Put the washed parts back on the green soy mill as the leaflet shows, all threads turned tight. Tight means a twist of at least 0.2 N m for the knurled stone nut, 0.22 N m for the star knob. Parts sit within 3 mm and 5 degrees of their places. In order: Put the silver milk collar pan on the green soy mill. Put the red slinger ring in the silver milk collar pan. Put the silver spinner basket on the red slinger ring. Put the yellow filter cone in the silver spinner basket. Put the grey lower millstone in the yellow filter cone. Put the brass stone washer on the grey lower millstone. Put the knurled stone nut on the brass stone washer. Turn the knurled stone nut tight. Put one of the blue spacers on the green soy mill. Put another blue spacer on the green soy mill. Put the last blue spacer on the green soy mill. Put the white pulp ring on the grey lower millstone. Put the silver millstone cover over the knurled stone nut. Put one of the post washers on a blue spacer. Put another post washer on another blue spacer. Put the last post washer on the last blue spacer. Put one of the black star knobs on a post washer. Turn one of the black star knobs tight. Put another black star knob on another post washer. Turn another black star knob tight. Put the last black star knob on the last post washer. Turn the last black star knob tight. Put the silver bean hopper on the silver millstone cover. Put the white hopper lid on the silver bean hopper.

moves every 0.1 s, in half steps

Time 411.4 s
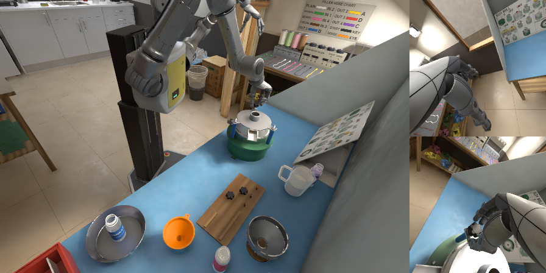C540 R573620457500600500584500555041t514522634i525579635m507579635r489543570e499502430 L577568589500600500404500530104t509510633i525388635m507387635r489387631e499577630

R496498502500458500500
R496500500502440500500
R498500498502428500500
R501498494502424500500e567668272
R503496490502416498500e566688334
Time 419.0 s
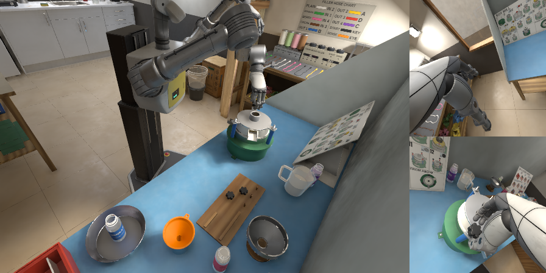C540 R573620457500600500505500400042t514522634i526579636m507579635r489545569e529532415 L577568589500600500404500530104t509510633i525388635m507387635r489387631e499577630

R498498500500480500500r500499503
R498498498500458500500
R498498496500430500500e488492459
R498500498500404500500
R496498500502392500500
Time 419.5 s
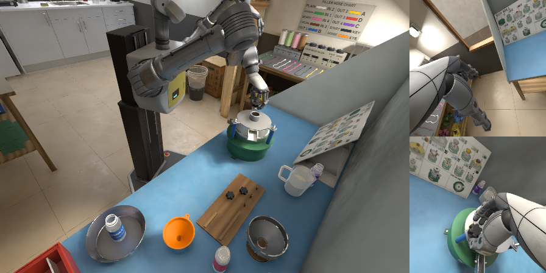C540 R573620457499600499562500421041t514522634i526579636m507579635r489544571e526530406 L577568589500600500404500530104t509510633i525388635m507387635r489387631e499577630

R496498500502390500500e479512399
R498500498502390498500
R498500500502388498500e470534386
R496500500502388500500
R496498498502390500500e464538406
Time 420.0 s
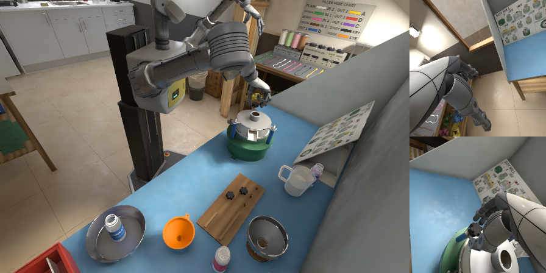C540 R573620457499600498599501514041t514522634i526579636m507579635r489544571e519537378 L577568589500600500404500530104t509510633i525388635m507387635r489387631e499578630

R498498498504390500500
R498500498504392502500e469492467
R498498498504406500500e477462506
R502492500504426498500e493484507
R502494500502436498500e516546482
